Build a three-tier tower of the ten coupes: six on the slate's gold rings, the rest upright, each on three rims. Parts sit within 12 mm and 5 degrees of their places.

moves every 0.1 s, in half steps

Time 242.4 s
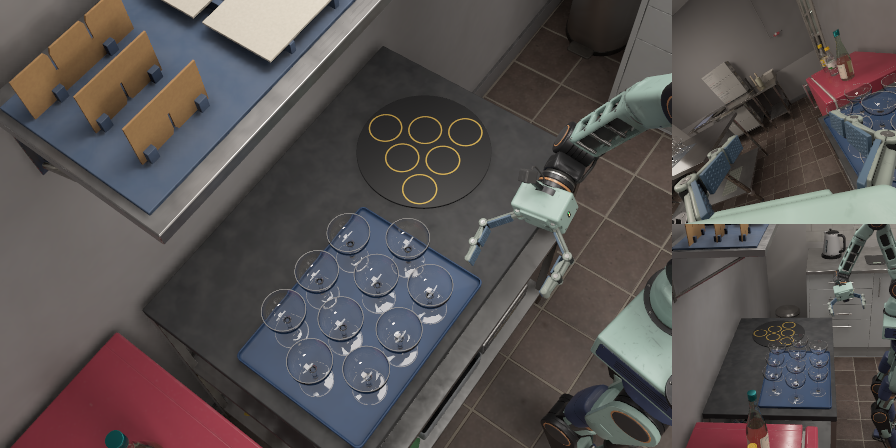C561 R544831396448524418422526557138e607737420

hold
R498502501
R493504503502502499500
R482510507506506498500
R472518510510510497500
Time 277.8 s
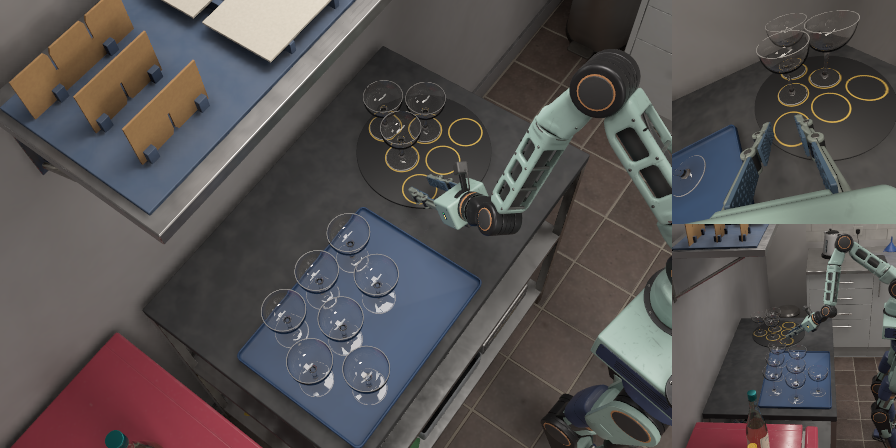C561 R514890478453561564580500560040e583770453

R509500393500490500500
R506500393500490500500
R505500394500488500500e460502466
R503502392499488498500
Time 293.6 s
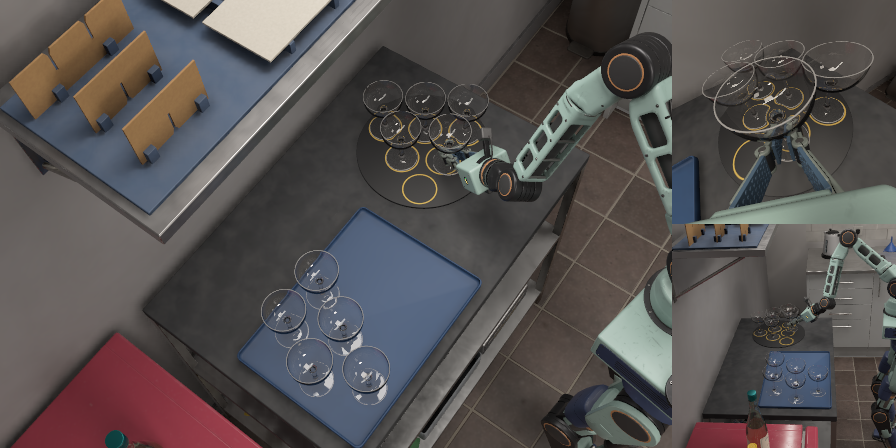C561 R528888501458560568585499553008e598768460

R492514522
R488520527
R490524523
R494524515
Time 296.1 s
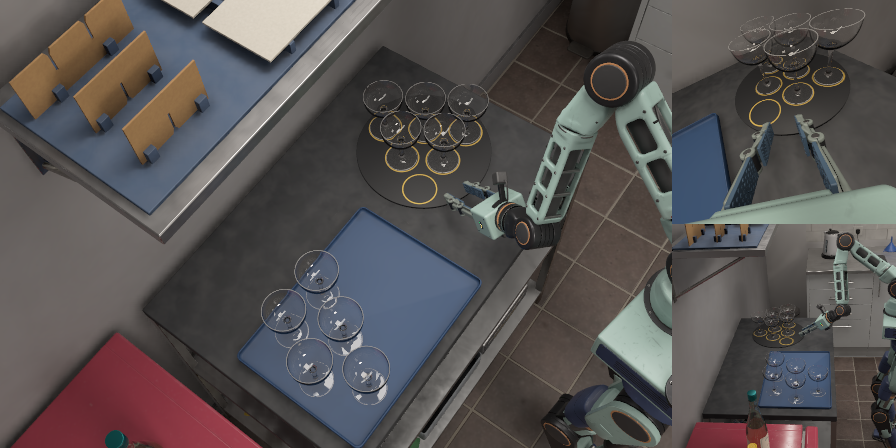C561 R533891472456560567584500555040e589771457

R471502393500494500500
R466504394499492498500
R468502395499492498500
R471502393500490500500
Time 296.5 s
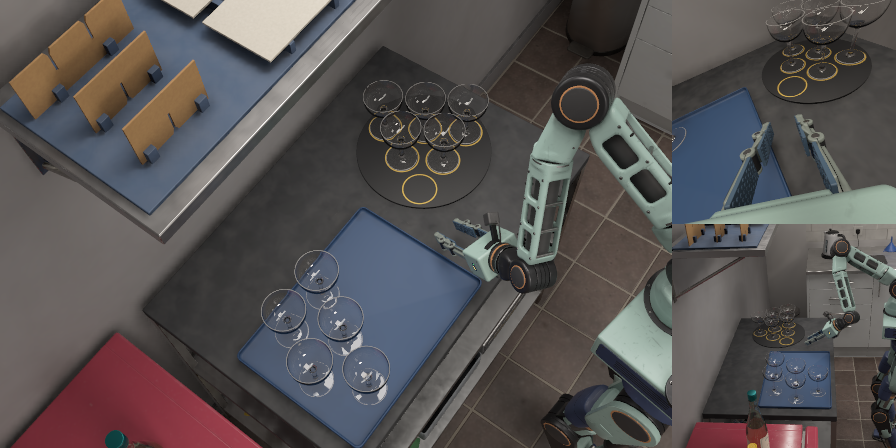C561 R526891449453561564581500559040e574775450

R473500393500486500500
R475500392499484498500
R477498391497482500500
R478498389497480500500
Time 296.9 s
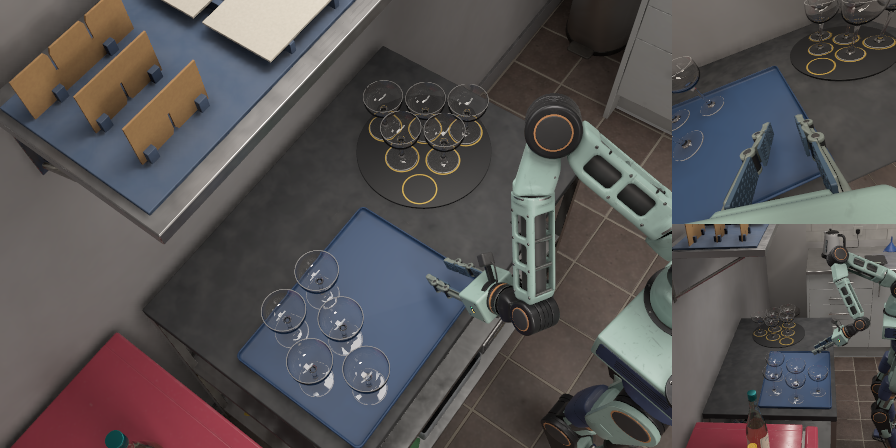C561 R520891425446561558573500568040e562780439

R481496393500478500500
R479496391500476500500
R479496391500476500500
R479496394499476498500
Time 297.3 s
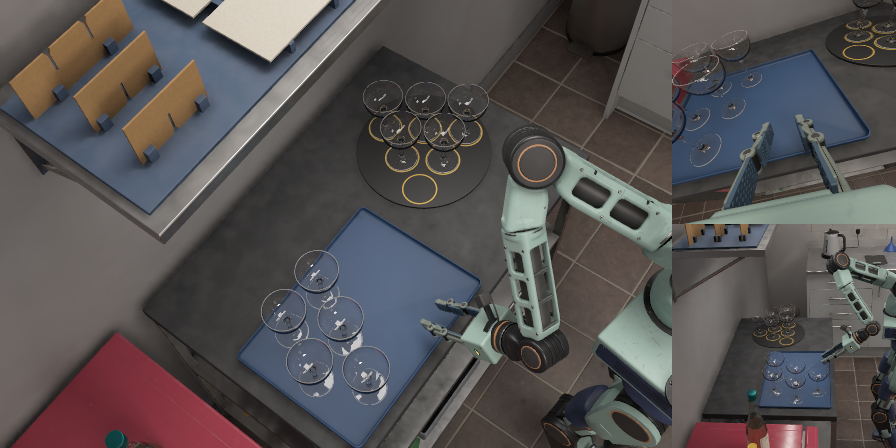C561 R516890401437561548560500580040e553783426

R476498393499474498500
R472498392498472501500
R469498404498472501500
R468498421500476500500
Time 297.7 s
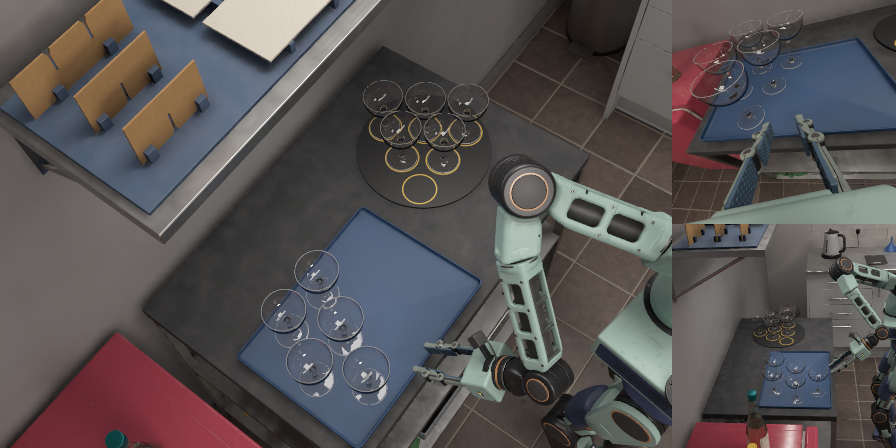C561 R510890378429561534543500590040e548785415

R471498444500480500500
R478500466498486501500
R486500486498492501500
hold
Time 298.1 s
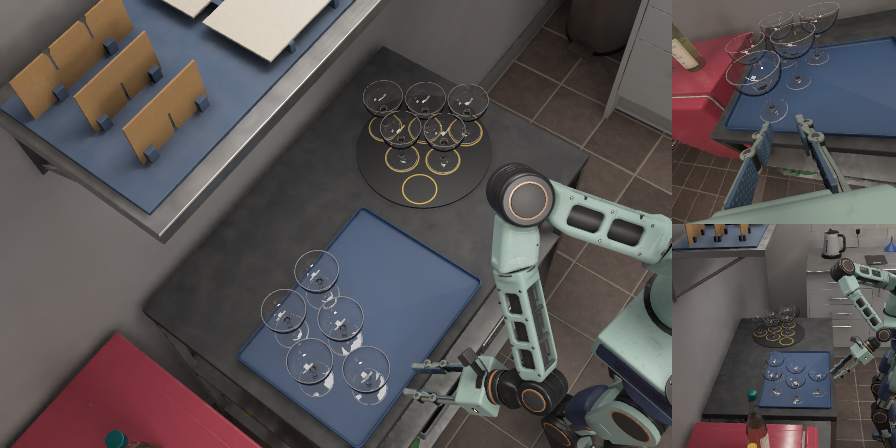C561 R505890369425561527534500594040e548785412

hold
hold
R490504500
R476508499
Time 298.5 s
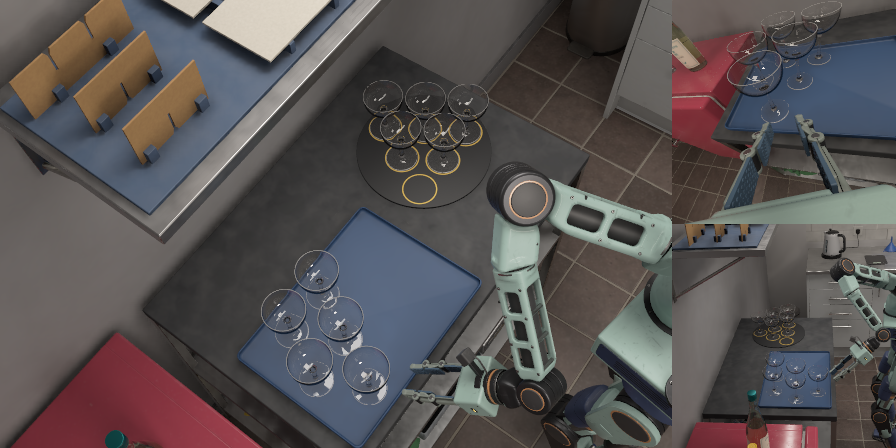C561 R504890369425561526533500594040e548785412

R455514498
R438520499
R430522505
R432520508
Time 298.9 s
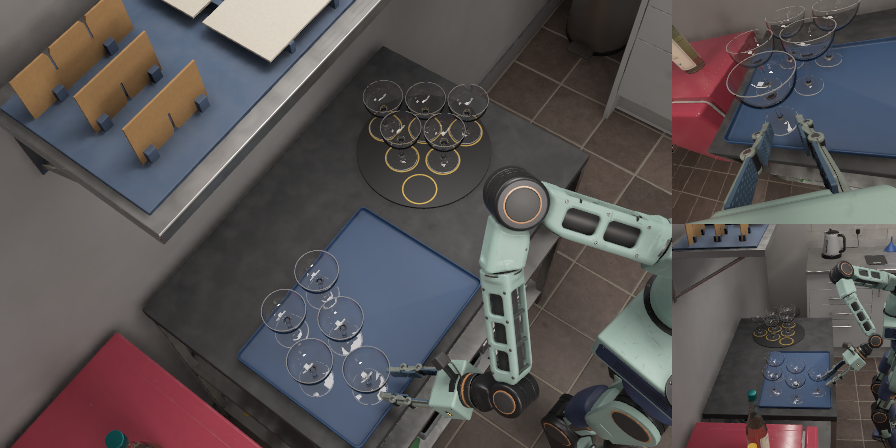C561 R491894369425561527534500594040e546788412

R443518512
R455514511499498498479
R471508508
R484504505
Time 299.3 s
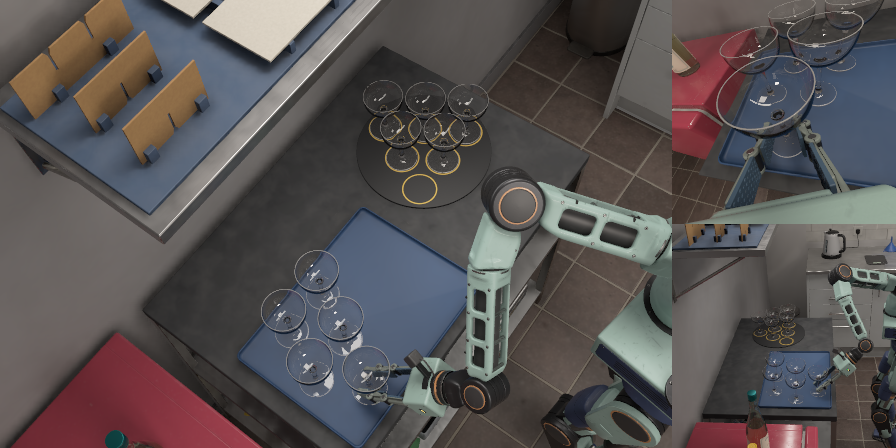C561 R482897371426562526533500594034e545791414

R493502501
hold
hold
R501500502500500500488
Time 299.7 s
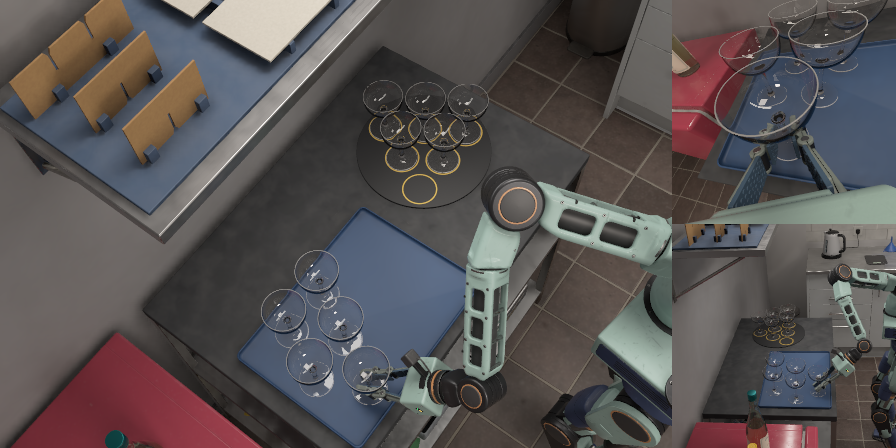C561 R480897372426562526533500594019e545791414

hold
R500500500
hold
hold
hold
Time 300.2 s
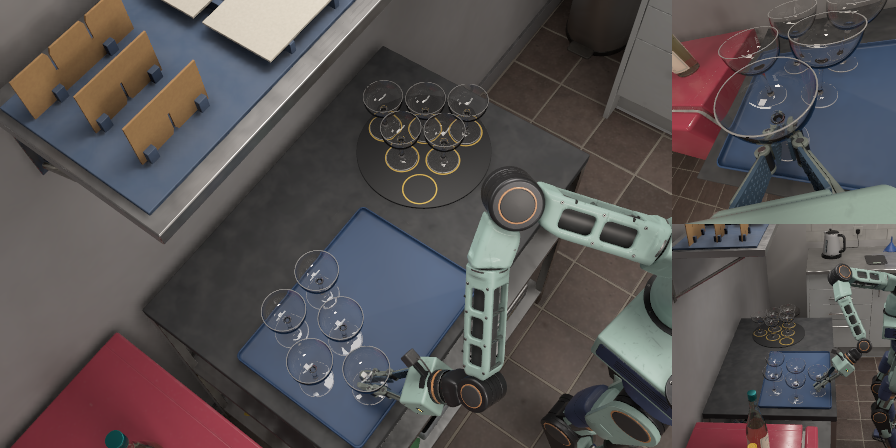C561 R480897372426562526533500594009e545791414

R500500500500500500497
R500500500500500500504
hold
hold
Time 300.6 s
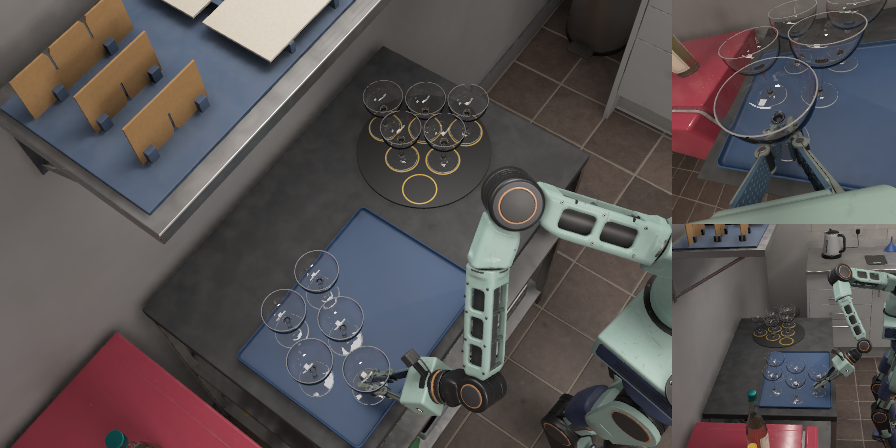C561 R480897372426562526533500594008e545791414

hold
hold
R500488500
R503474500500502500500
R515454503500506500500
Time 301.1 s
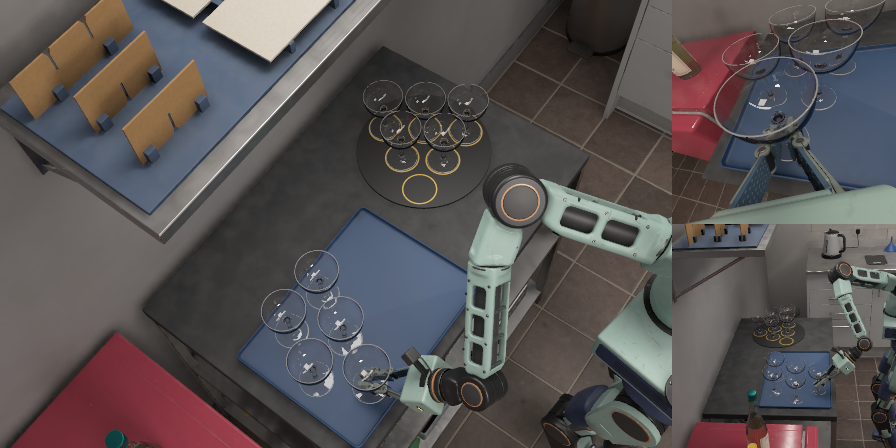C561 R481895372426562526533500594008e546789414

R532442508501512502500
R554450523501518502500
R572464542500520500500
R569480568500520500500e523474532
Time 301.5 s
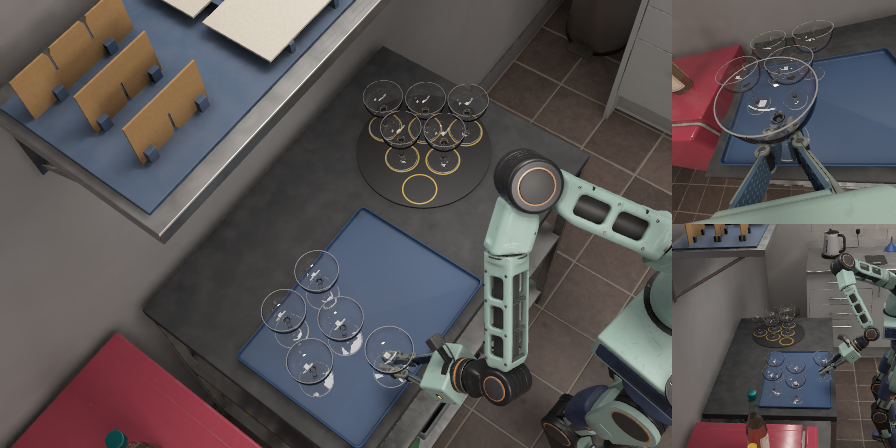C561 R494884378430562535545501589008e551780416

R557490587500520500500e526480546
R543496602500518500500e531480552
R531498606502518499500e534480552
R523500609502518499500
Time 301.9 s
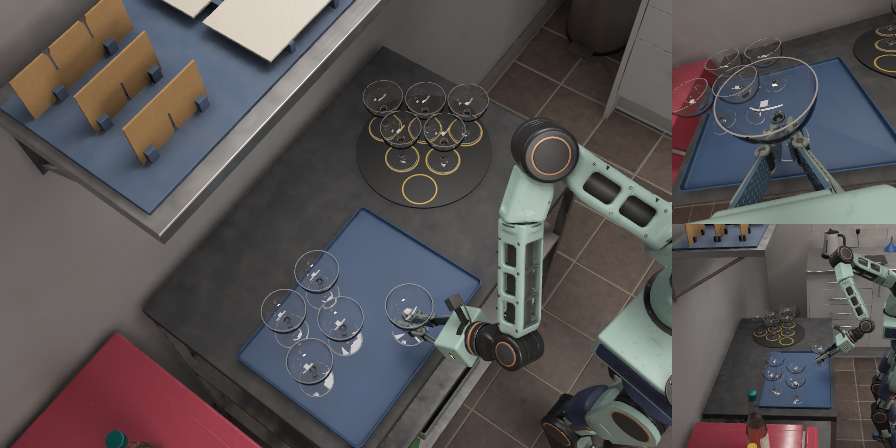C561 R502883400435562544557500582008e558776427

R517500607500516500500
R515502608500516500500
R512502608503516500500
R509504608503516500500
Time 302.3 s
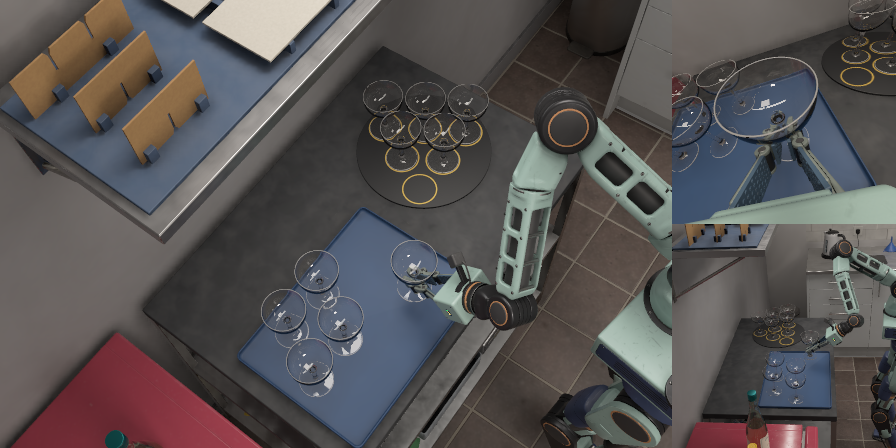C561 R505884424441561552566500575008e567772438

R508502606500516500500
R508502606500514500500
R507504607500514500500
R508506609500516500500
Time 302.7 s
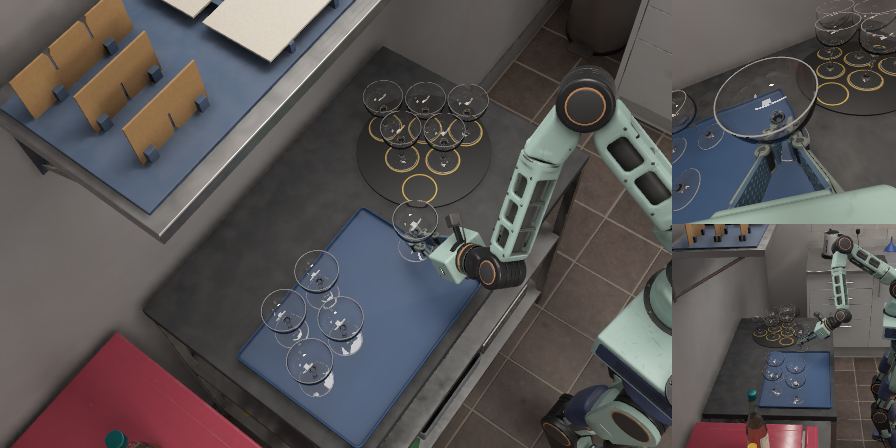C561 R507885448447562558574500567008e576770447

R507504607500514500500
R507506605501514502500
R507508602501514502500
R506510587500512500500
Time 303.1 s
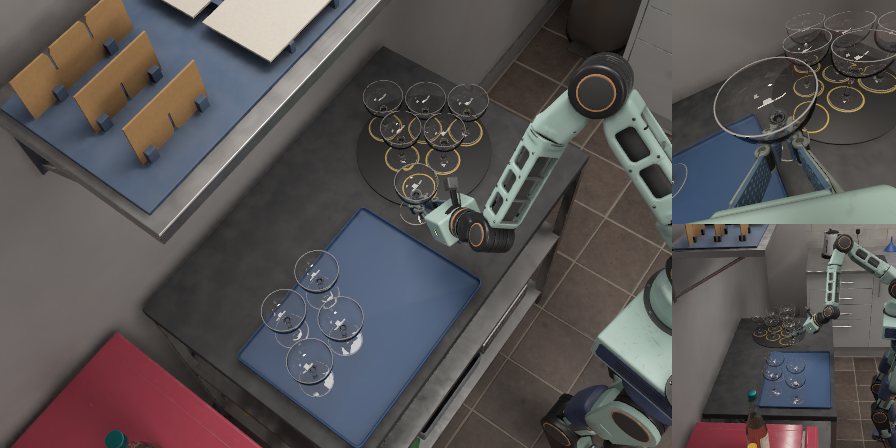C561 R509887472454562564581500559008e583771453

R505508570500510500500
R503504546500506500500
R502504529500504500500
R500502513
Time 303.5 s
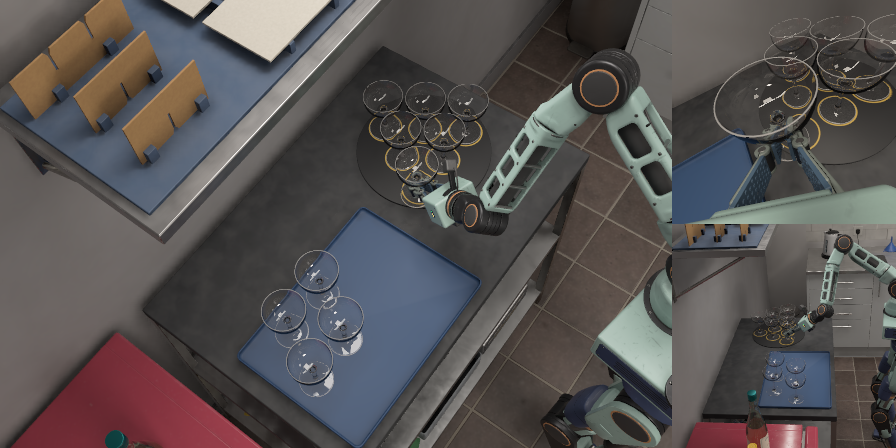C561 R509888481457562566584500555008e586772456

hold
hold
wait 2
R502502506
R504506515
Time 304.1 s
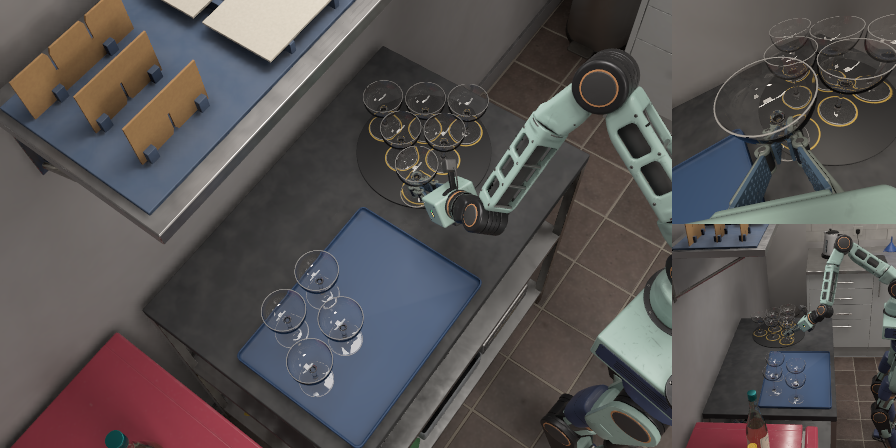C561 R509888481457562566583500555008e586773457

R506514523
R507520528
R506522526
R505522519
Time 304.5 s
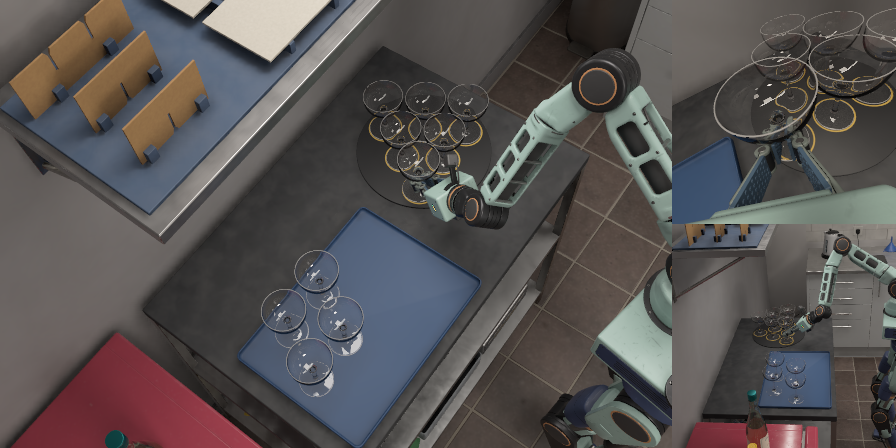C561 R511892487457562566584500555008e587776460

R502520509
R502518503
R501512502
R500506500
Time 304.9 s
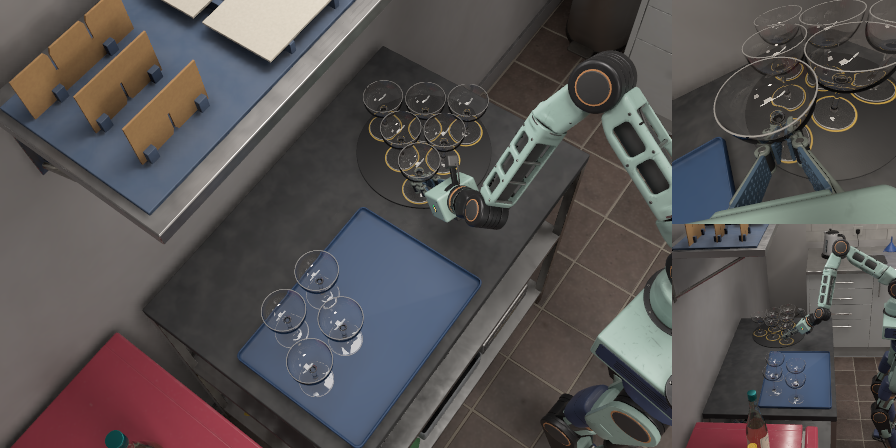C561 R511896488457562566583500555008e586779462

R500502500
hold
hold
R500502500500500500510
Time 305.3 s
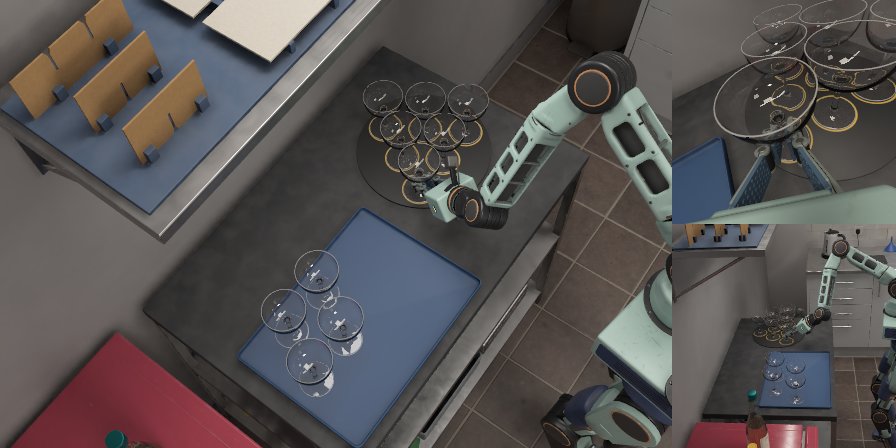C561 R511896488457562566583500555009e586779462

hold
hold
hold
R503498495500500500521
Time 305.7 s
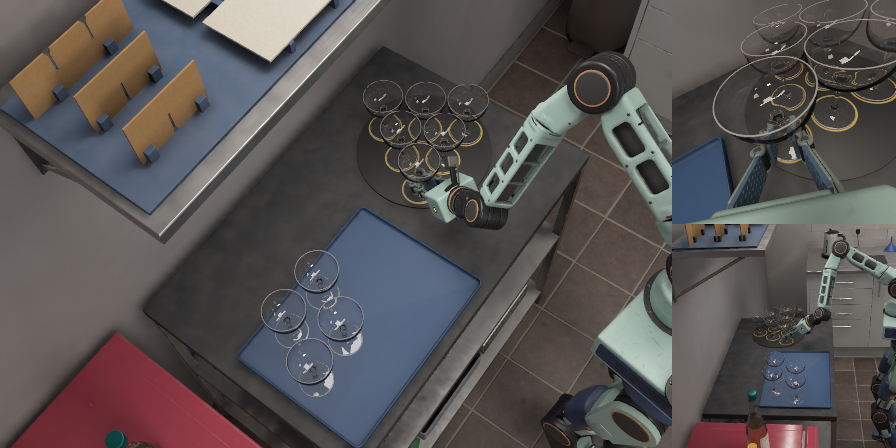C561 R511896488457562566583500555020e586780462

R510496484
R521490468
R534484450
R539482430500496500500
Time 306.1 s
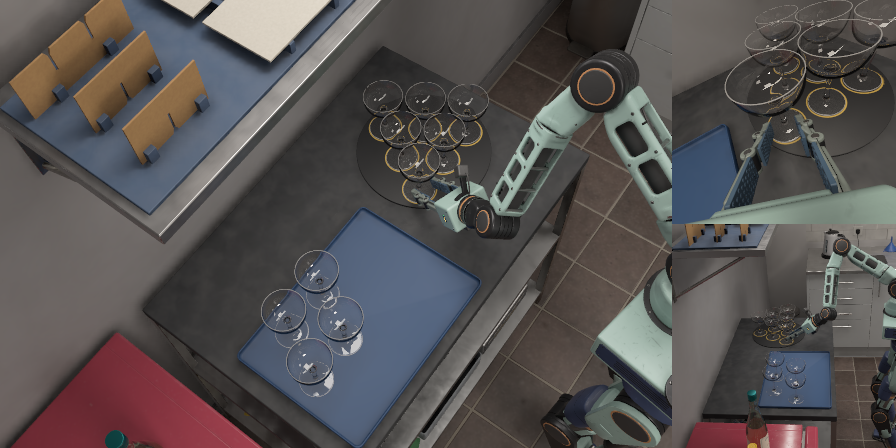C561 R516894481457562566583500555040e586777460

R534482414500490500500
R519484403501484502500
R500488398503482500500
R482492397503482500500
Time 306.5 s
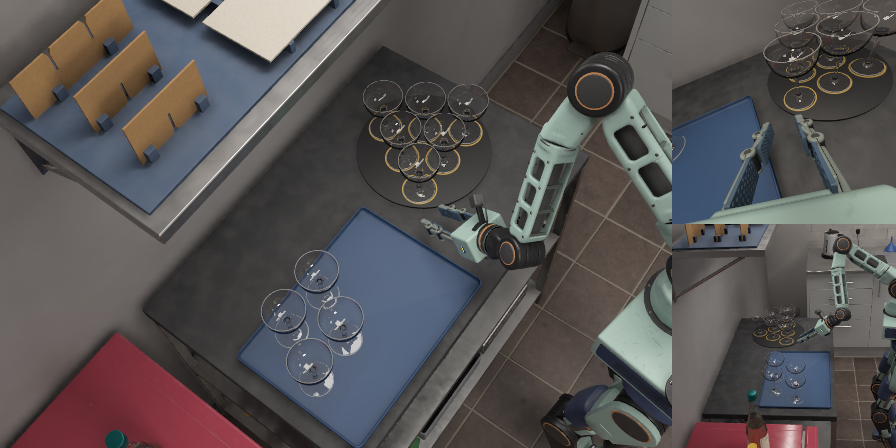C561 R520891461449561561577500564040e583774456

R473496399501482502500
R469498397501482502500
R467498398501482502500
R464500398501482502500
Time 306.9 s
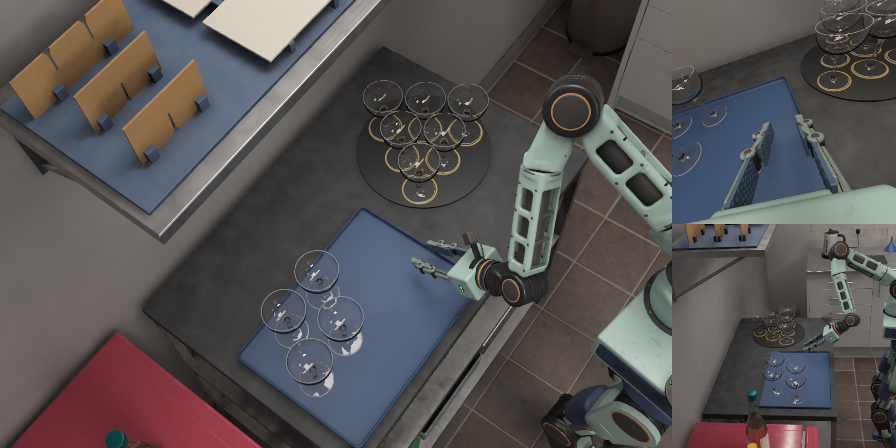C561 R512890435440559553566500575040e572777449

R464498401501482502500
R461498400501482502500
R461500400501482502500
R460500402501480502500
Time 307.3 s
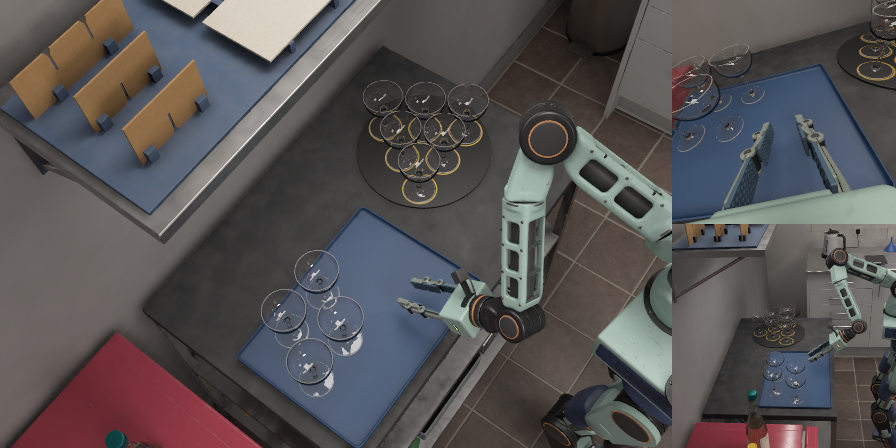C561 R505890416433558547557500582040e561782439

R457500404500480503500
R458500416498482501500
R461500432500484500500
R466500451500486500500
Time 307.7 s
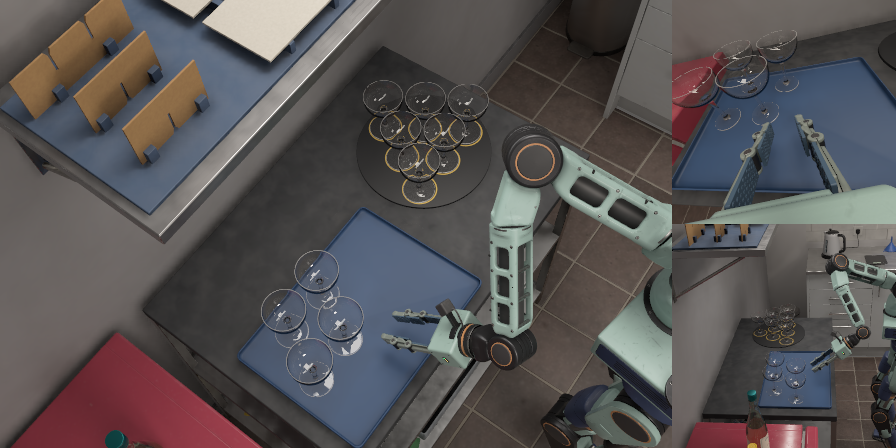C561 R496890397427557538546500589040e554785430

R475500472500490500500
R484500487
hold
R500500500498498501500
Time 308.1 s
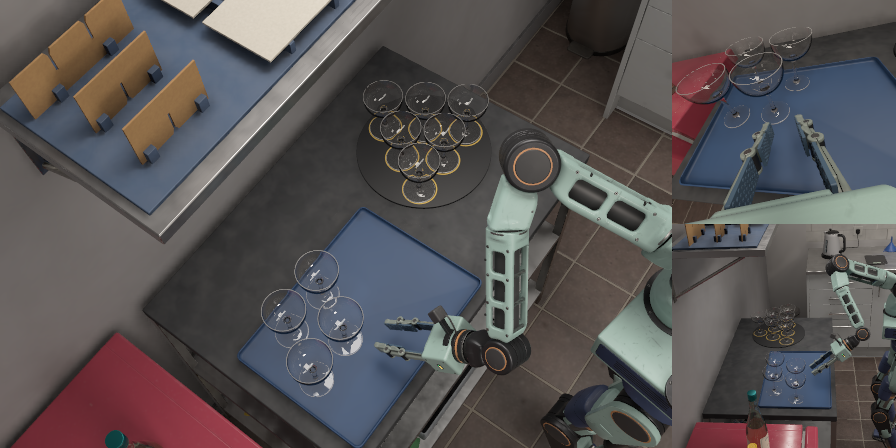C561 R492890393426557534542500591040e553785428

hold
hold
R490502500
R476506502
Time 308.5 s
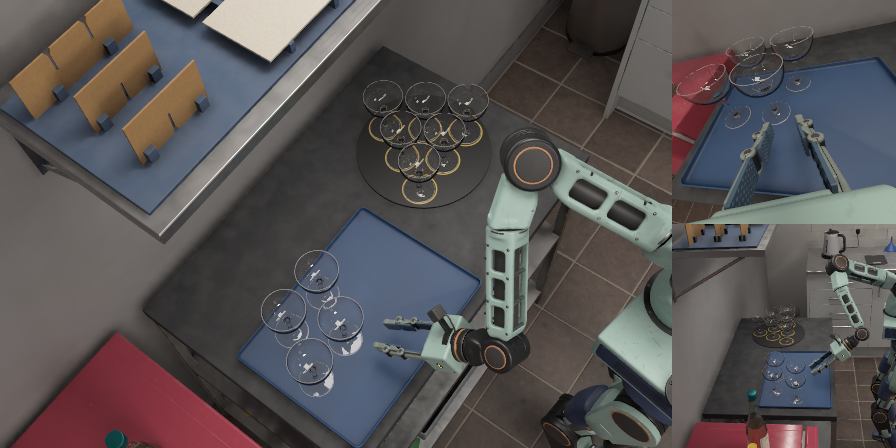C561 R490890394425557534541500591040e553785429

R454514503
R437520504
R431522509
R433520515
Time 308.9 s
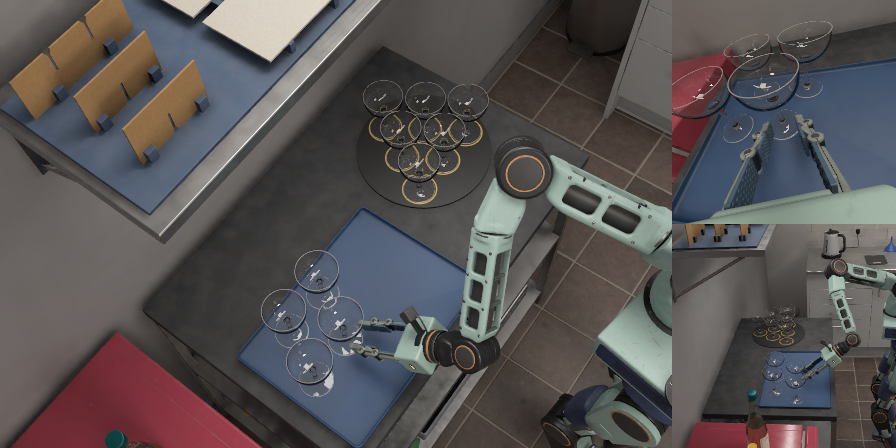C561 R479894395425557534541500591040e551790428

R444516517
R458514515500500500479
R473510511
R482504507
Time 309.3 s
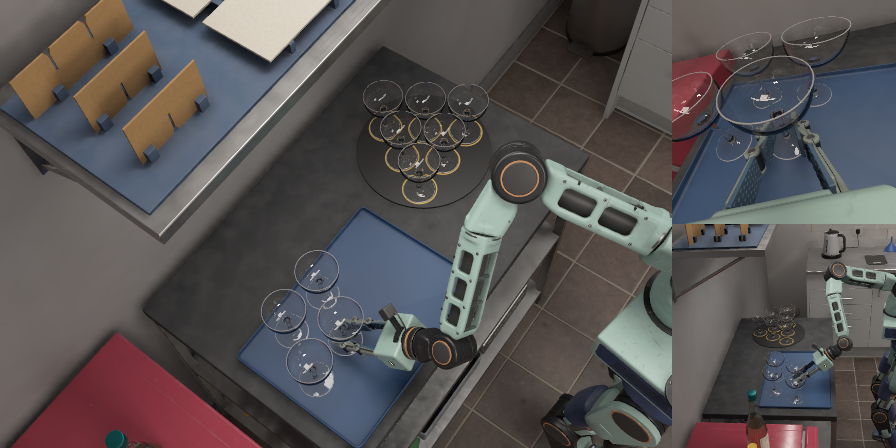C561 R468897398426557534542500591025e550793428

R493502503
hold
hold
R502500499500500500488
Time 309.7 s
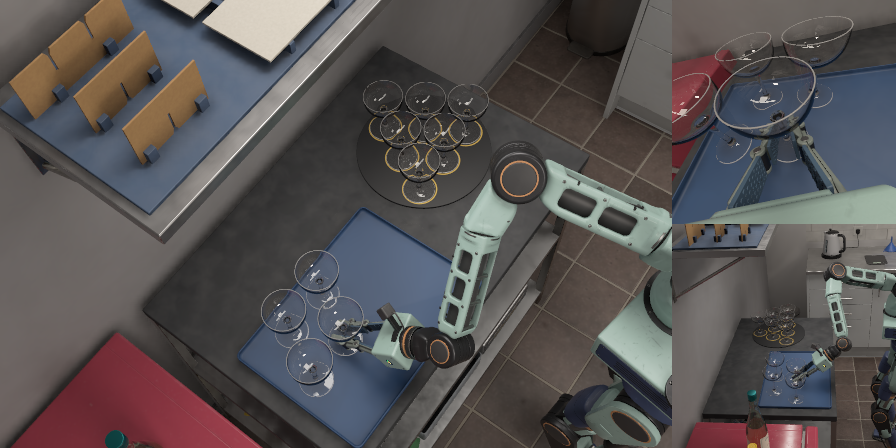C561 R468897399425557534542500591019e549794428

hold
hold
hold
hold
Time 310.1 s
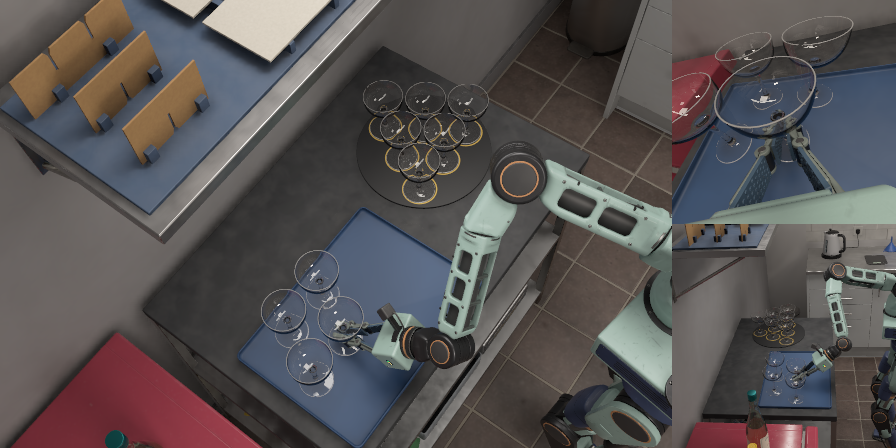C561 R468897398426557534542500591008e549794428

R500500500500500500497
hold
hold
R500486500
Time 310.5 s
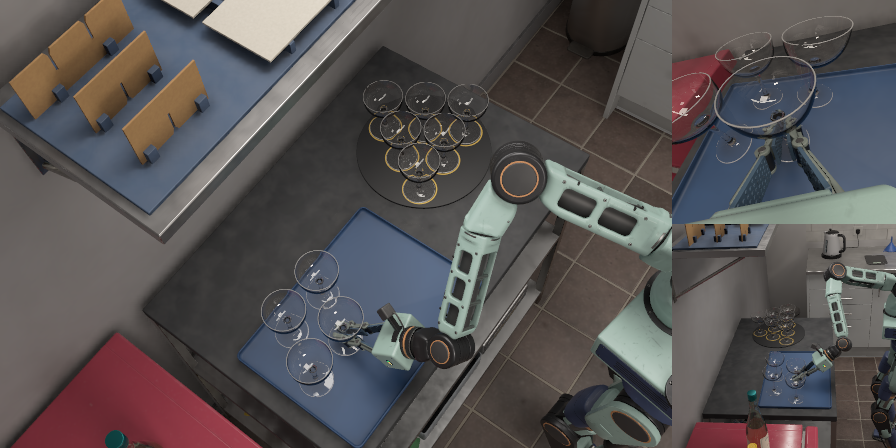C561 R468897398426557534542500591008e549794428

R503470500
R517448505500506500500
R533430509500510500500
R554426523500512500500
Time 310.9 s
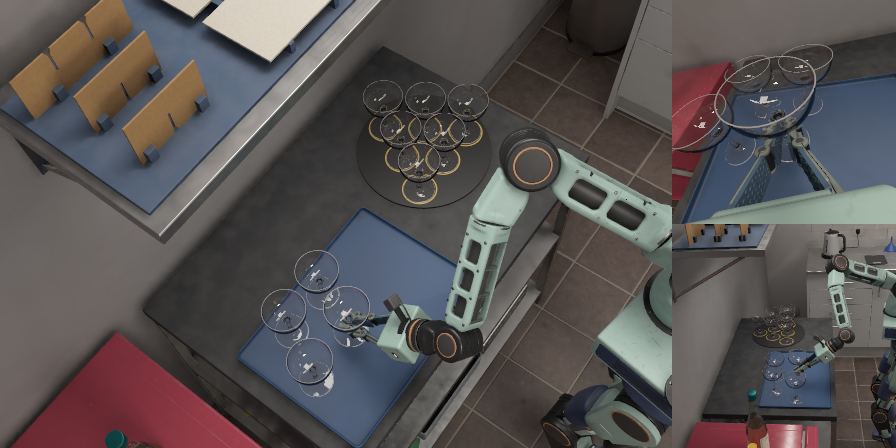C561 R473885400427557537546500589008e553785429

R568434540500514500500
R566440563500516500500
R554448577500516500500
R541454590500514500500
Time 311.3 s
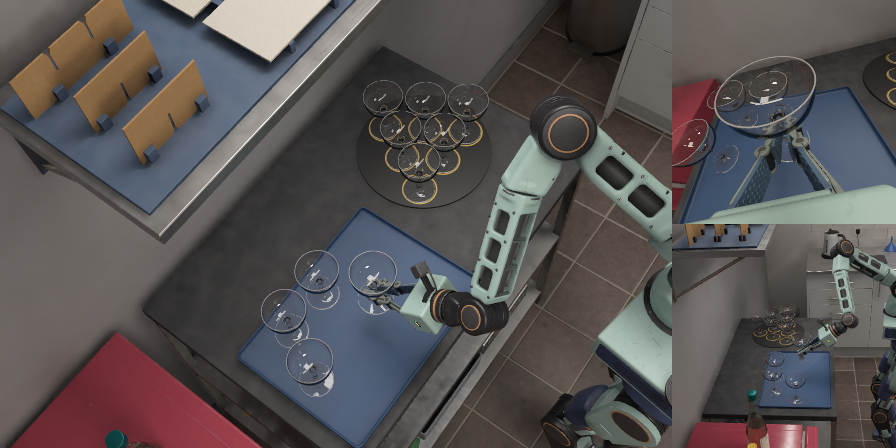C561 R485874411431558544554500584008e565771434

R533458599500514500500e566456537
R526458602502514499500
R520462602502512499500
R516464603500512500500
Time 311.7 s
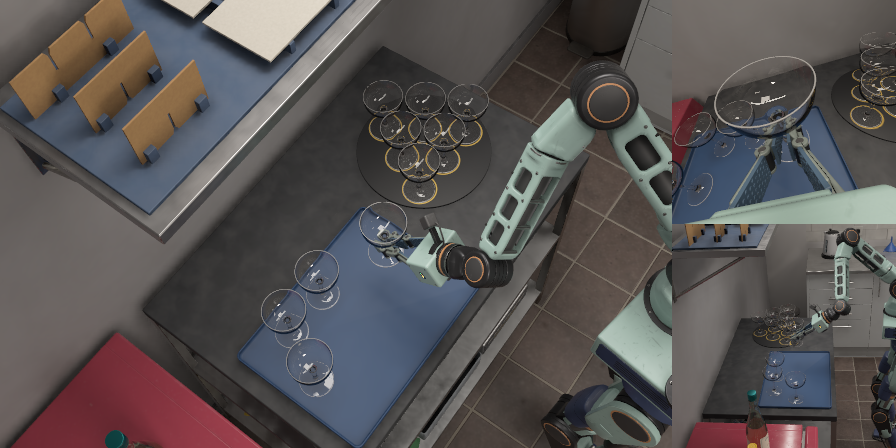C561 R492864436436558551563500578008e580761441

R514466604501514502500
R512468605501514502500
R511472607500512500500
R512476608500512500500
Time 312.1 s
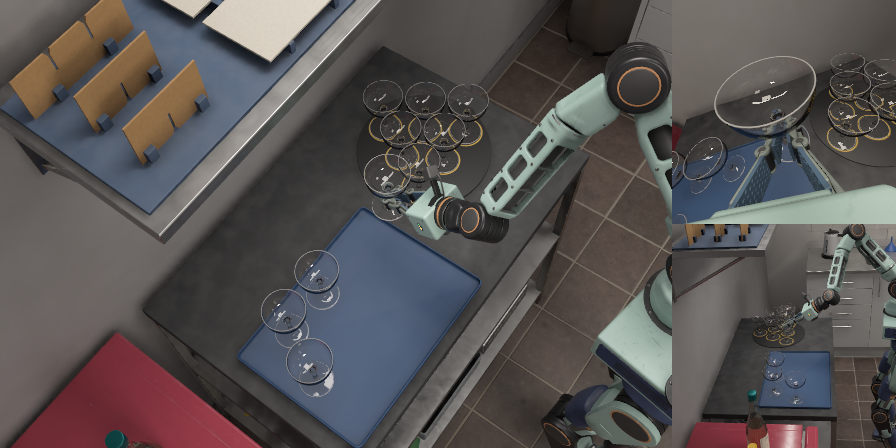C561 R494857460441558557570500572008e592755444

R512480608501512502500
R511484607503512500500
R511488609502512499500e527506522
R511492609500512500500
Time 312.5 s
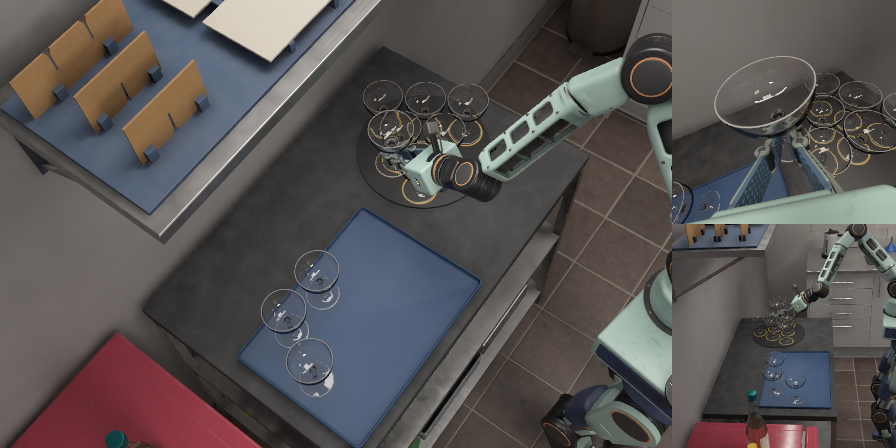C561 R497854484447558562576500565008e599755448

R512496608501512502500
R511500607501512502500
R511504604500510500500
R512508592500510500500
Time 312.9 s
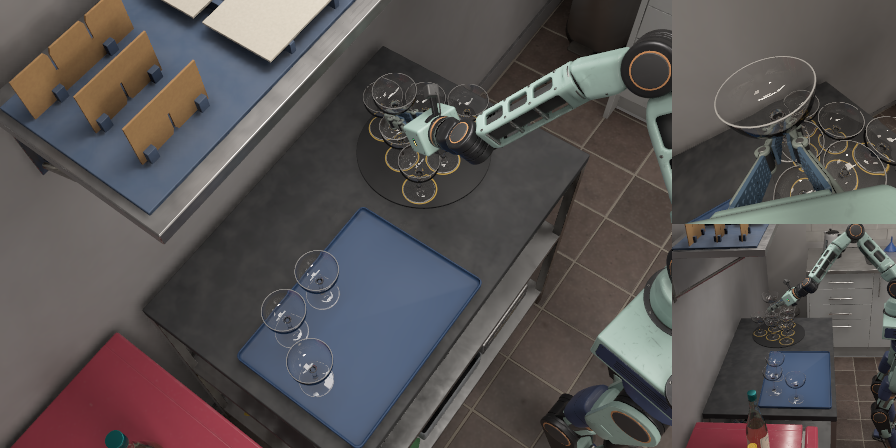C561 R500855508452558566581500558008e601759454

R509508575501508502500
R505506547501506502500
R504502530
R502500512
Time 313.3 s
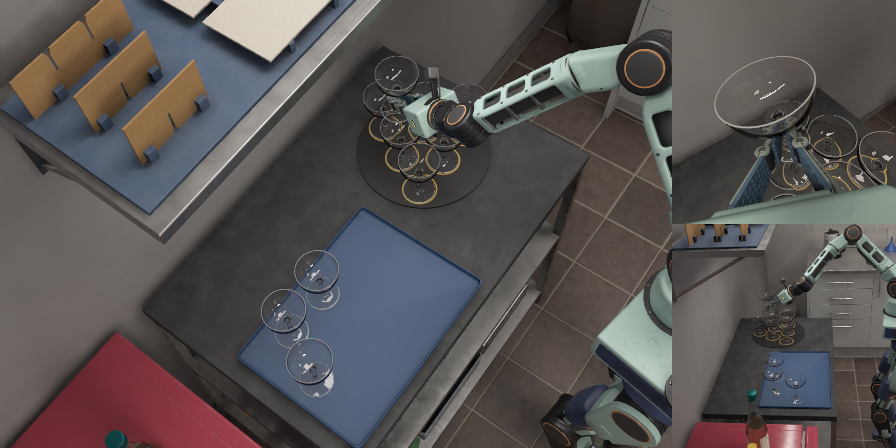C561 R501856518455557568583500555008e602763457

hold
hold
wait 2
R502502506
R506508513
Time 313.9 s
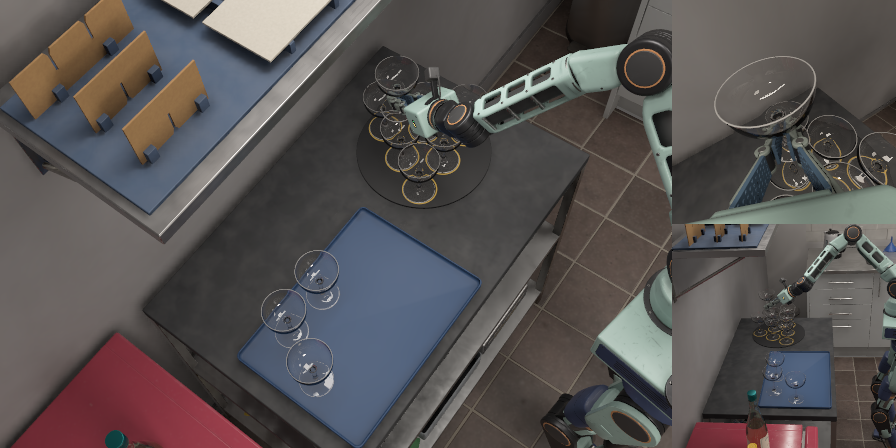C561 R501857518454557568583500555008e602763457

R509514524
R510520528500502500500
R509522524
R507524515
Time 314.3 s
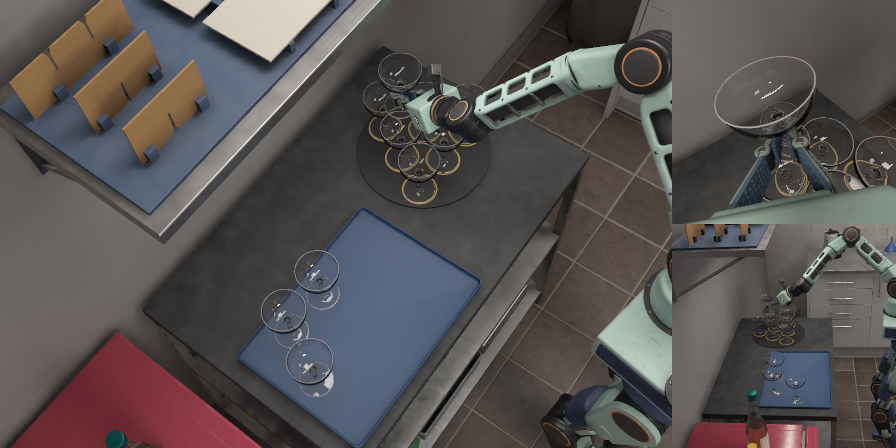C561 R503861523455558568584500555008e602766460

R505520509
R502516506
R501510504
R501506502
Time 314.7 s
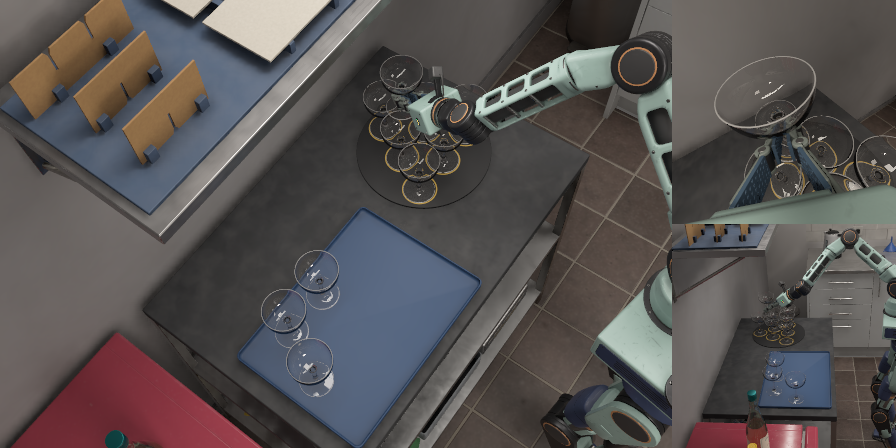C561 R503865525455557569584500555008e602769462

hold
hold
hold
R500502500500500500511
hold
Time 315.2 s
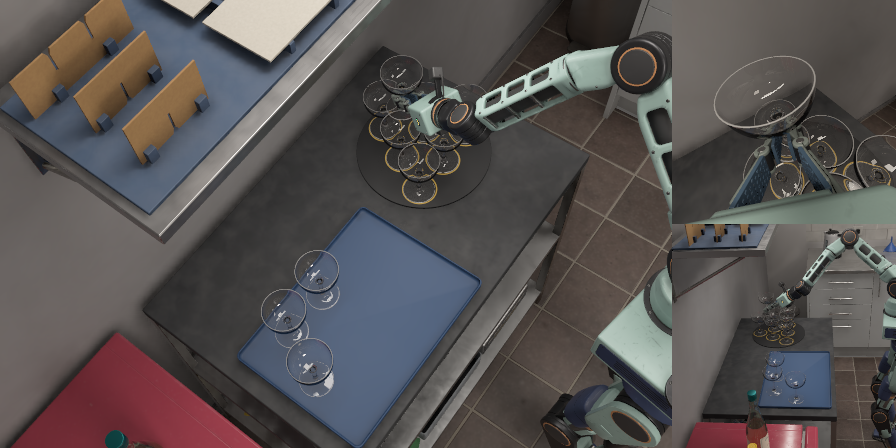C561 R504865525455557569584500555013e602769463

hold
hold
R500500497500500500521
R507498489
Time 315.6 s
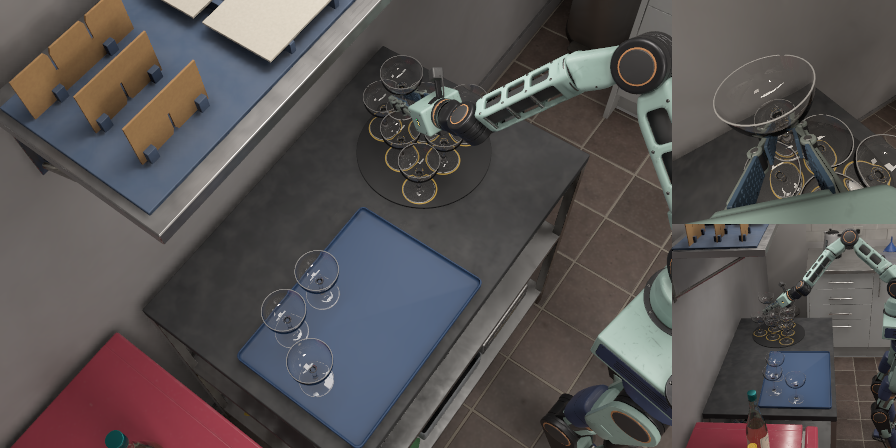C561 R504865524455557569584500555031e602769463

R514494479
R527488460
R537482440
R538480423500496500500
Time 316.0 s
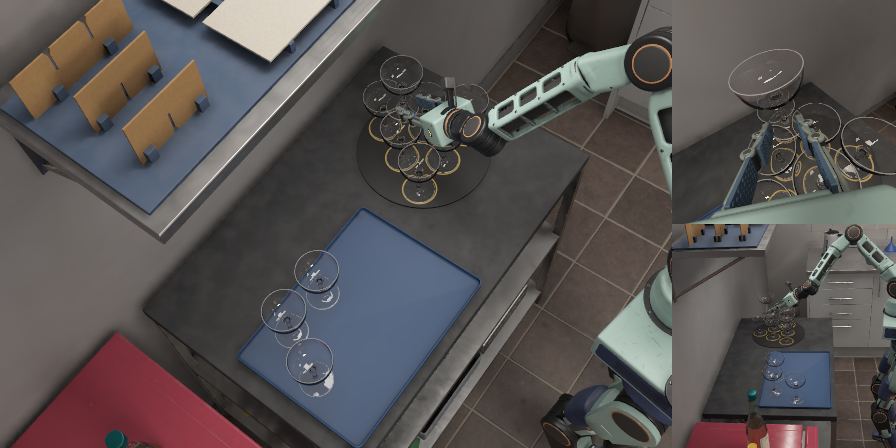C561 R510862514455557568583500555040e605764460

R533482410499490498500e532458472
R517486402499488498500
R499490396500488500500
R485496394500488500500
